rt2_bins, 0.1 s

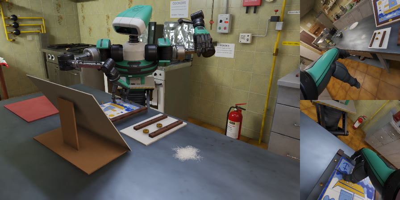R 421 -76 42, 9 -12 -99, -68 72 -15, 33, tips 17 12 124, 15 76 126, 6 45 63, -10 43 56, -22 41 51. L 379 366 307, 16 0 -99, -99 0 -16, 96, tips 15 12 123, 21 -106 124, 4 -106 125, -13 -107 122, -28 -104 102. Base. Camera 1627 68 468, -94 2 -34, 3 100 -1

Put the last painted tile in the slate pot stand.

0 130 126 129 128 128 128 155 128 126 128 128 131 128 128 128 128 128 128 128 128 128 128 128 128 128 128 128 128 0 128 128 128 128 128 128 128 128 128 128 128 128 128 128 128 128 128 128
